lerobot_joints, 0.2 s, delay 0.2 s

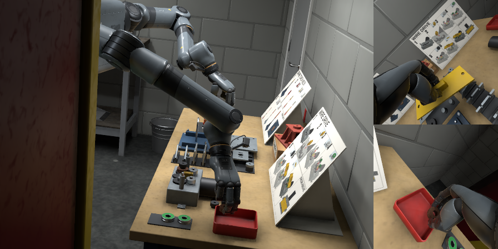R joints 78 44 -105 56 -114 61 -77, 679 -301 915, 1 -2 -100, 53 -85 2, 28, tips 17 24 123, 25 68 125, 6 69 124, -13 42 57. L joints 49 84 -72 136 33 -59 80, 507 192 1045, 0 0 -100, -100 5 0, 7, tips 17 -34 123, 24 -57 125, 6 -57 124, -14 -43 56. Torso joints 774. Base. Camera 928 -1528 1534, -29 91 -30, 94 33 10
{"right_j1.pos": 78.5, "right_j2.pos": 44.1, "right_j3.pos": -104.8, "right_j4.pos": 55.8, "right_j5.pos": -114.3, "right_j6.pos": 61.2, "right_j7.pos": -77.4, "right_grip.pos": 30, "right_thumb_x.pos": 16.7, "right_thumb_y.pos": 23.6, "right_thumb_z.pos": 123.3, "right_index_x.pos": 25.5, "right_index_y.pos": 68.4, "right_index_z.pos": 124.6, "right_middle_x.pos": 5.6, "right_middle_y.pos": 68.6, "right_middle_z.pos": 124.3, "right_ring_x.pos": -13.5, "right_ring_y.pos": 42.0, "right_ring_z.pos": 57.0, "left_j1.pos": 49.4, "left_j2.pos": 83.8, "left_j3.pos": -72.0, "left_j4.pos": 136.2, "left_j5.pos": 33.1, "left_j6.pos": -59.4, "left_j7.pos": 80.5, "left_grip.pos": 7, "left_thumb_x.pos": 17.3, "left_thumb_y.pos": -33.6, "left_thumb_z.pos": 122.9, "left_index_x.pos": 24.4, "left_index_y.pos": -57.3, "left_index_z.pos": 124.8, "left_middle_x.pos": 5.6, "left_middle_y.pos": -57.0, "left_middle_z.pos": 124.4, "left_ring_x.pos": -13.6, "left_ring_y.pos": -43.3, "left_ring_z.pos": 55.8, "t1.pos": 773.6, "forward.pos": 0.0, "left.pos": 0.0, "turn_left.pos": 0.0}

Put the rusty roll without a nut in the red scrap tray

{"right_j1.pos": 76.4, "right_j2.pos": 41.0, "right_j3.pos": -104.6, "right_j4.pos": 51.6, "right_j5.pos": -114.6, "right_j6.pos": 59.9, "right_j7.pos": -77.5, "right_grip.pos": 14, "right_thumb_x.pos": 18.7, "right_thumb_y.pos": 41.9, "right_thumb_z.pos": 119.1, "right_index_x.pos": 24.5, "right_index_y.pos": 58.1, "right_index_z.pos": 121.8, "right_middle_x.pos": 5.6, "right_middle_y.pos": 60.0, "right_middle_z.pos": 121.4, "right_ring_x.pos": -13.3, "right_ring_y.pos": 41.7, "right_ring_z.pos": 57.3, "left_j1.pos": 49.4, "left_j2.pos": 83.7, "left_j3.pos": -72.0, "left_j4.pos": 136.1, "left_j5.pos": 33.2, "left_j6.pos": -59.4, "left_j7.pos": 80.4, "left_grip.pos": 0, "left_thumb_x.pos": 23.8, "left_thumb_y.pos": -71.7, "left_thumb_z.pos": 102.9, "left_index_x.pos": 22.4, "left_index_y.pos": -31.6, "left_index_z.pos": 111.0, "left_middle_x.pos": 5.6, "left_middle_y.pos": -38.0, "left_middle_z.pos": 113.4, "left_ring_x.pos": -13.4, "left_ring_y.pos": -43.4, "left_ring_z.pos": 55.8, "t1.pos": 773.6, "forward.pos": 0.0, "left.pos": 0.0, "turn_left.pos": 0.0}
